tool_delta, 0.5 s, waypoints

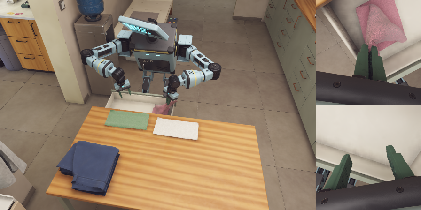R -253 1192 1353, 16 99 2, -93 16 -33, 59. L 71 1195 1269, -19 98 2, -63 -14 76, 3. Base. Camera 2033, 0 69 72, 100 0 0

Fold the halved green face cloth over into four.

R583484468487507518503 L500500500500500500497 B500500500
